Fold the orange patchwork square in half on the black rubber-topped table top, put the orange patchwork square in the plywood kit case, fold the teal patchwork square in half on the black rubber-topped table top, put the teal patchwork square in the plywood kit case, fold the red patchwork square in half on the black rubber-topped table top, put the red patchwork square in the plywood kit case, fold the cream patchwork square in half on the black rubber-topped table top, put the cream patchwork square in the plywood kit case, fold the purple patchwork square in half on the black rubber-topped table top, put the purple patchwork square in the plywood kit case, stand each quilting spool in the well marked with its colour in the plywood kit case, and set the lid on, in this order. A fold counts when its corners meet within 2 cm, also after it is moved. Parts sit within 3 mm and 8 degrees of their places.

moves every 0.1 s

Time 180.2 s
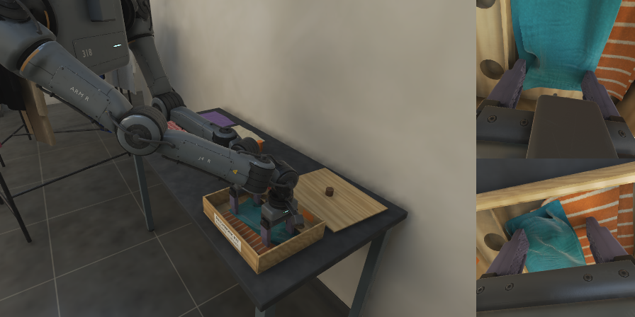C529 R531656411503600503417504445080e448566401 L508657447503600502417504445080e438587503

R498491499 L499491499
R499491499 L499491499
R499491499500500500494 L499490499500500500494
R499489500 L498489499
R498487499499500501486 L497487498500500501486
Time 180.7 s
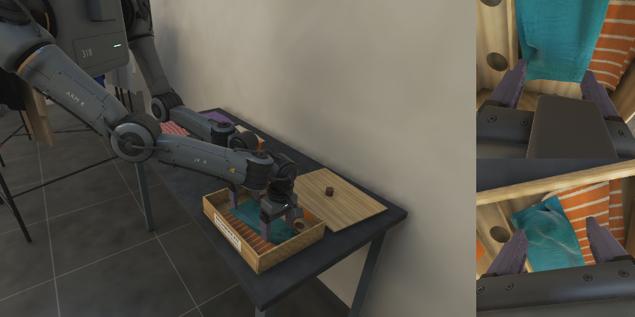C529 R531651411503600502417504445080e444570400 L508651447503600502417504445071e437588504

R497485498498500502500 L496485497499500502500
R497483497498500502487 L496483497498500502494
R497484498499500502500e495505503 L495484497499500502500
R497488499 L496487497
R498493500500500501500 L498493498500500501500
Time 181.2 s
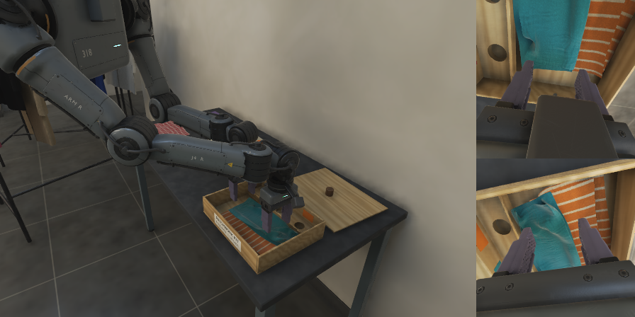C529 R529643410500600500417500445060e442572400 L505643445500600500416500445060e435588503

L500498500
hold
hold
R495504496500500500484 L491504494500500500484
R490508492500500500468 L482508488500500500469
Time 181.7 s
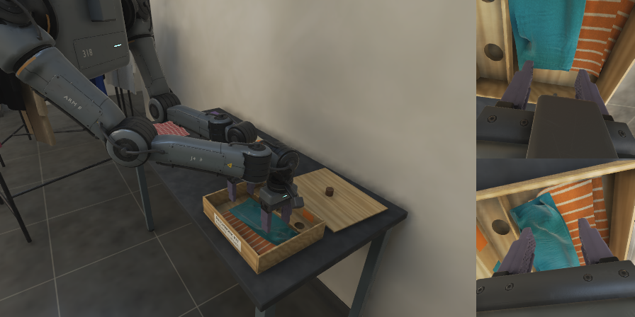C529 R528644409500600500417500445060e441573400 L503644443500600500416500445060e435588502

R486511489 L477510485
R487510489500500500460 L477510486500500500460
R489509490500500500466 L480509487500500500464
R489509491 L481509487
R492511494 L487511491
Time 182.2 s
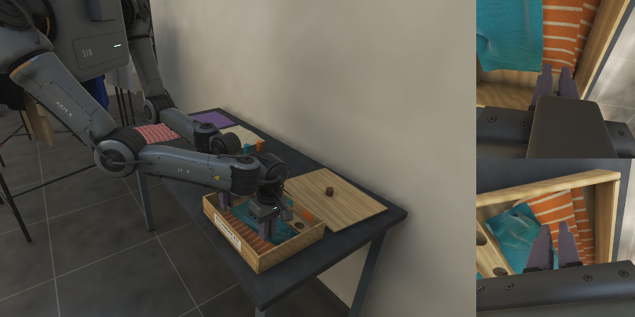C529 R521649403500600500417500445013e435578397 L492649436500600501416500445013e430589502

R496513497 L494512496
R499513499 L499512499
R499512499 L499512500
R498512499 L498513499
R498512499 L498512499
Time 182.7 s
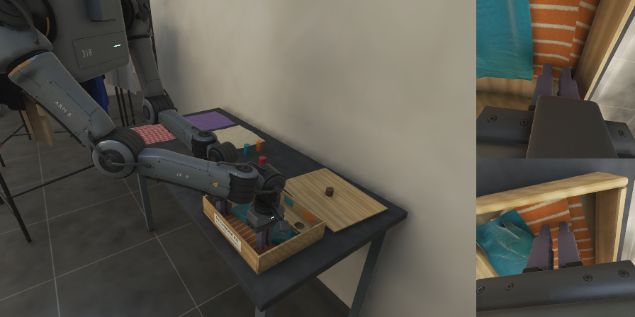C529 R520656402500600500417500445013e435578396 L490656435500600501416500445013e430589501

R499509499 L499509499
R500506499 L500506500
R500505500 L500505500
R500505500 L500505500
R499503499
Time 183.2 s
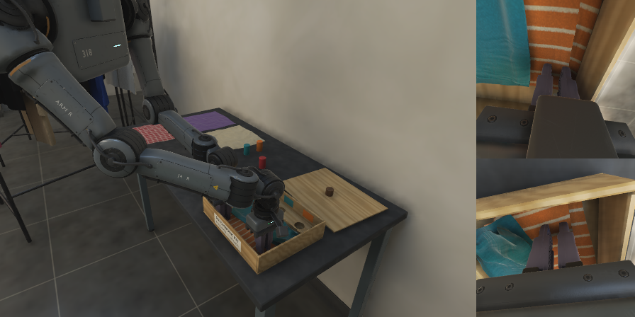C529 R520659402500600500417500445013e436577395 L490659435500600500416500445013e430589500

R497501498 L500501500
R495501498 L499501500
R494501497
R494501496 L499501500
R494501496 L498501499
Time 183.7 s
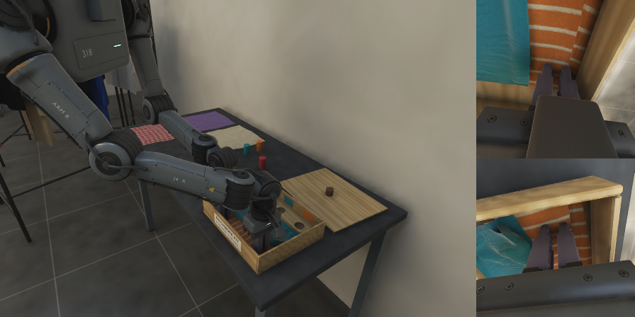C529 R518659400500600500417500445012e433579395 L490659435500600500416500445013e430589500

R494501497
R493501497
R493501496 L498501499
R494501496
R494501496 L498501499
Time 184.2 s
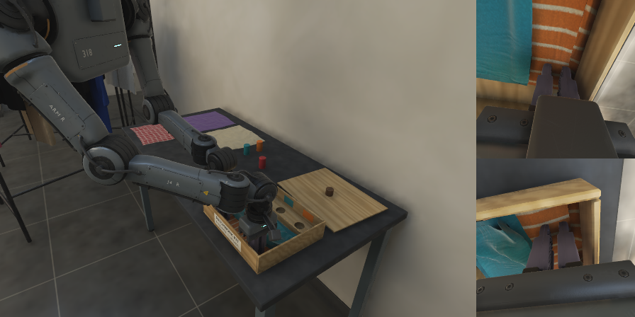C529 R515659399500600500417500445012e430581394 L490659434500600500416500445013e430589500

R494501496
R494501497 L498501499
R495500498
R497497498 L498497500
R500492499 L499492501
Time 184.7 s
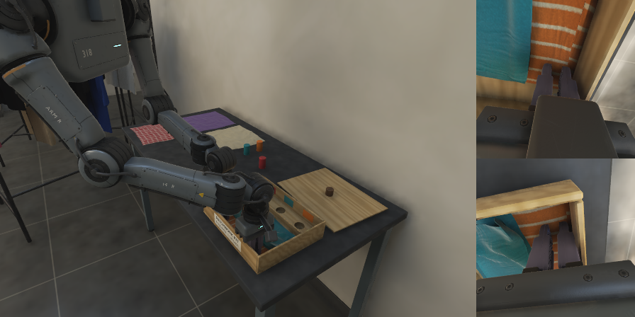C529 R513658397500600500417500445013e427582394 L489659434500600501416500445013e429589500

R501489501 L501490501
R503489502 L503489501
R506487504 L505486504
R510483505 L507483507
R514479508 L510480510
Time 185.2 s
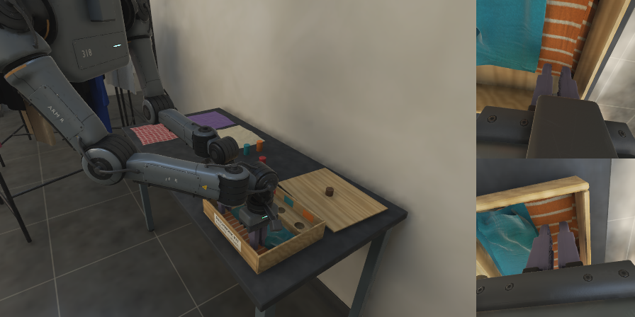C529 R516651399500600500417500445013e429582395 L491651437500600500416500445013e429590502

R516477509 L512478512
R514479508 L511478511
R511482506 L509482509
R505490503 L505490505
hold
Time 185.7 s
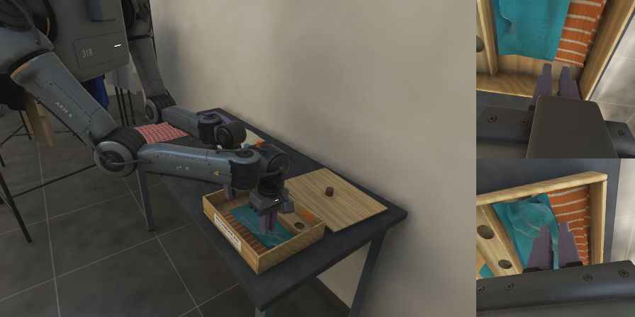C529 R522642403500600500417500445013e434578398 L496642441500600500416500445013e431590504

hold
R500501500
hold
R502500500500500500503 L501501500500500500503
R507504503501500498500 L507504504
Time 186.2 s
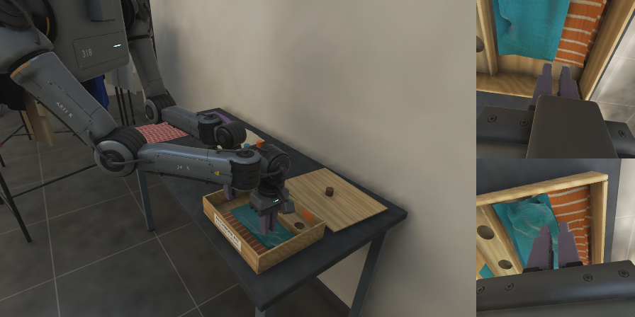C529 R522642403500600500417500445013e435578398 L496642441500600500416500445013e431590504

R513507507503500495496 L514507508499500500496
R519509510504500493500 L520509511
R522511512505500492492 L522511512500500500491
R524512512505500492500 L524512513
R523512512505500492500e511491503 L524512513500500499490
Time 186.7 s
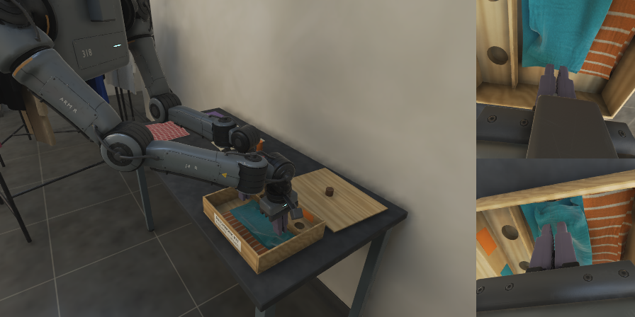C529 R533648409513599509418516445005e439574397 L508648448499600500416499445002e436588503

R520510511505500493500e509492504 L521510512
R515509509504500494500 L516509510
R509510504 L509511505
R503512501 L503513502
R500514500 L500514500
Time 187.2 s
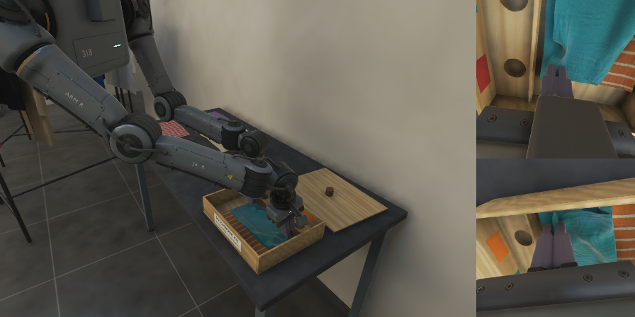C529 R539654412520597513419524446005e444570399 L514655451500600500416500445002e440586502

R500514500500500500504 L499513500
R500510500500500500504 L500510500
R500506500500500499504 L501507500
R499505500500500500497 L500506500
R499505500 L499505500
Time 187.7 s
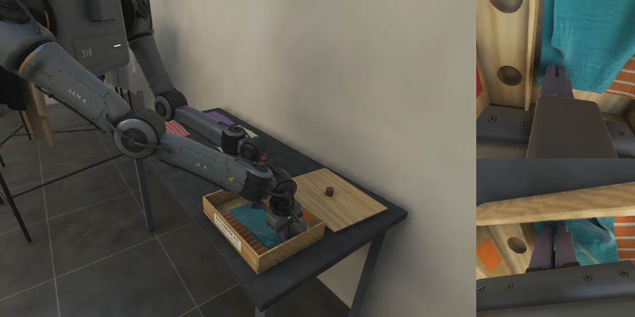C529 R539659412520597513419524446008e447567399 L514659451500600500416500445002e441586502

R500503500 L500503500
hold
R499502500500500500504
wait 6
R500502501 L499501501
R501502501501500499500 L499501502500499500500
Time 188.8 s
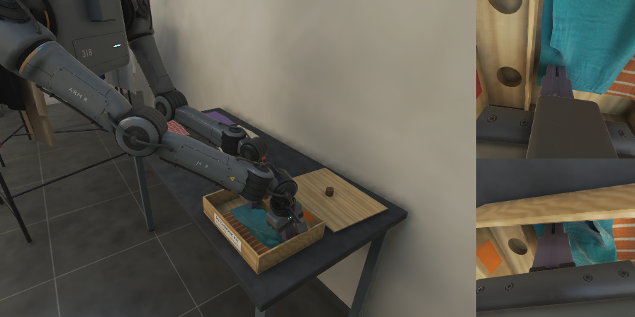C529 R540659412520597513419524446002e448566399 L514659451500600500416500445002e441586502

R502502502 L499501503
R502502502501500499500 L498502504500499501500
R503502503 L498501504500498501500
R504502502501500499500 L498501505
R504502502501500499500 L498502505501499500500
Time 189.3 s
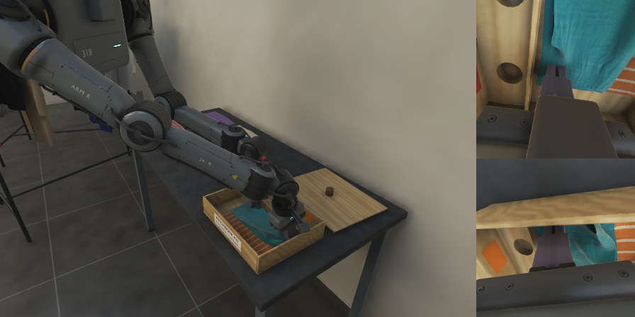C529 R542659412522596514420526447002e451562400 L513660453500600499418499443002e440586503

R504501502501500499500 L498501505501499500500
R504501502501500499500 L497501505500498500500
R503501503501500499500 L497502504
R503501502 L498501503
R503501500500500499500 L498500503501499500500
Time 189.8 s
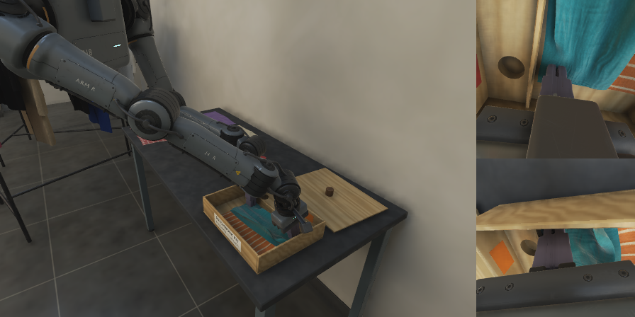C529 R544659413524596516420529447002e455556402 L513659454500600500419500441002e438587504

R502497499501500499500e490514501 L498496502
R499492500e480527497 L498490500
R497489500e481524495 L498487499
R497488500499500501500e486517496 L499487499
R495489500498500502500e488514498 L499488498500501500500
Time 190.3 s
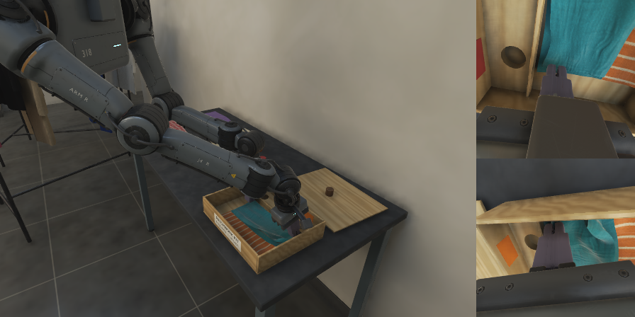C529 R544654413524596516420529447002e448566401 L512655455500600500420500440002e437588505

R491489500498500504500 L497488496
R486488499497500505500 L495488495500502500500
R485486498496500506500 L495486494
R483486499495500507500 L495485494500502500500
R485486499496500507500 L495485494500502501500
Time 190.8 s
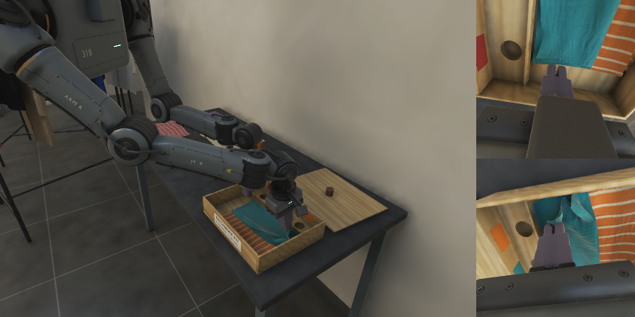C529 R536647412515599509418517446002e441573401 L509647452500600500418500443002e436589505

R486487499497500506500 L495488495500502501500
R489490499497500505500 L497490495
R494494500498500503500 L498494497500501500500
hold
hold
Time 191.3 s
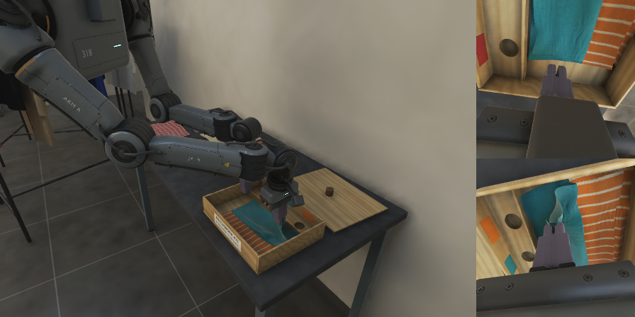C529 R532642412508600505417509445002e440574402 L508643450500600500417500445002e435589504

hold
hold
R505505500501500498500
R511510501503500496500
R513511500503500495500
R513510500503500495500 L500500500
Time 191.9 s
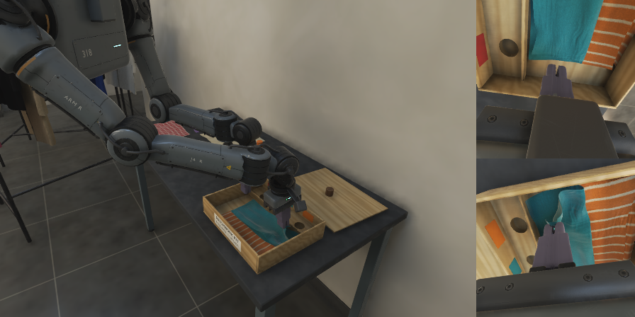C529 R536646412512599508417515445002e442573401 L508643450500600500417500445002e435589504

R512511500504500495500
R512510501504500495500
R509509501502500496500
R506507501501500496500
R505507501502500497500
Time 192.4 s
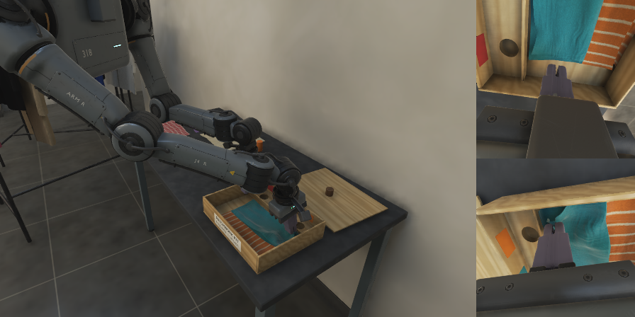C529 R541651413520597513419524446002e445569400 L508643450500600500417500445002e435589504

R505509501502500497500
R507507501502500497500
R505506501501500498508
R502503500
R499501499500500499516
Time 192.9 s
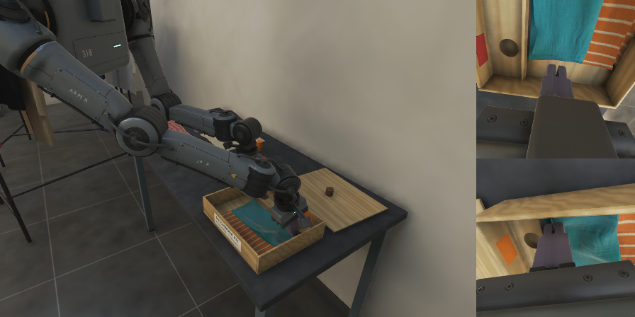C529 R543655413524596516420528447002e448566400 L508643450500600500417500445002e435589504

R498500498
R497500497500500500509
R497498498
R498497499
R498497500
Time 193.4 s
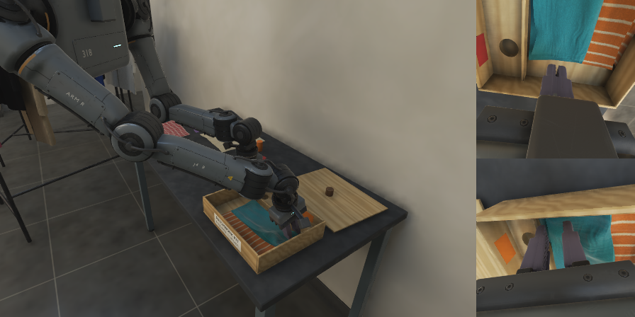C529 R542654412524596516420529447022e445569399 L508643450500600500417500445002e435589504

R498496500
R497494500499500502500
R495491501498500503500
R493489503498500504500
R491489503498500504500
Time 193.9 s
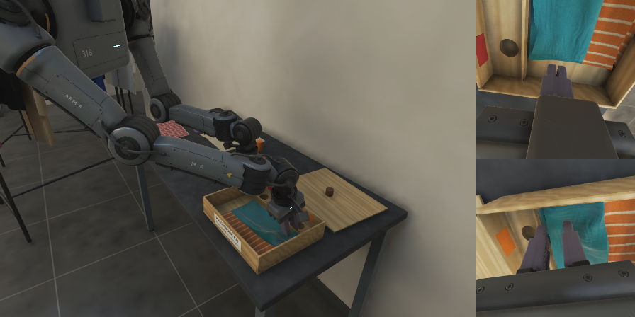C529 R540650413521597513419525447022e443572400 L508643450500600500417500445002e435589504

R492489503497500504500
R494490502497500504500
R496494501
hold
R499501500
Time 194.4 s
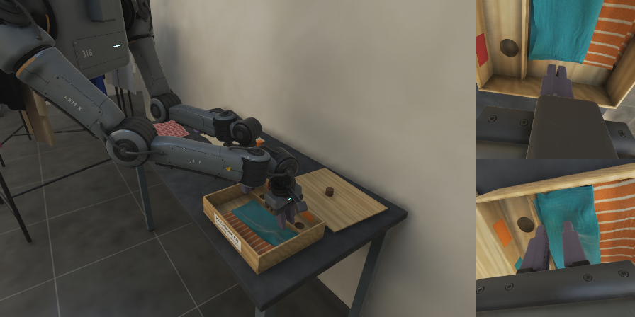C529 R537646413516598510418519446022e441573401 L508643450500600500417500445002e435589504

hold
hold
hold
R492502493499500502497
R483504487497500504496
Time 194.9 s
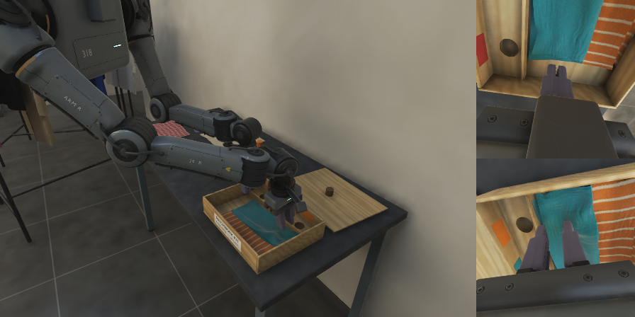C529 R536646412515598510418518446022e440574400 L508643450500600500417500445002e435589504

R479505484497500505500
R479504484497500506500
R480503484496500506500
R480504485496500506495
R480504484497500505500
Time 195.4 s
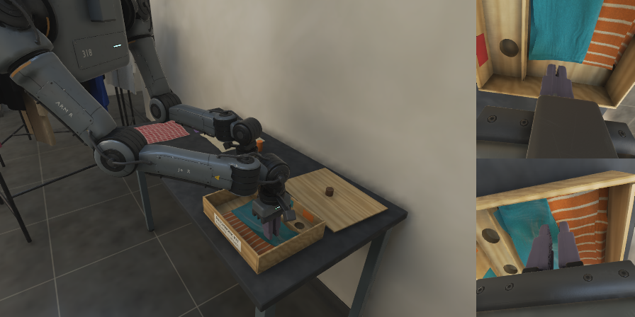C529 R524648404505600503417505445013e434578398 L508643450500600500417500445002e435589504

R481505485497500505500
R487508490
R494510495
R496512497
R496512497e497502500
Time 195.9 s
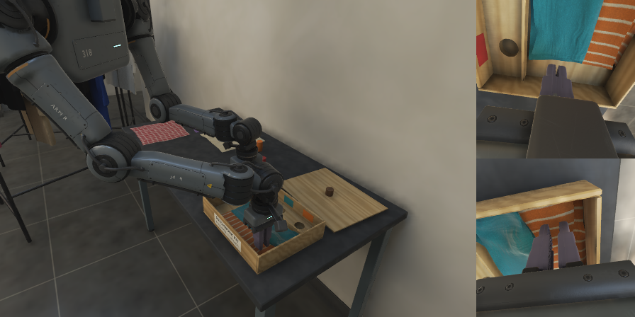C529 R518653399500600500417500445013e431580395 L508643450500600500417500445002e435589504

R496512498
R497512499
R498509498
R500505499
R500505500
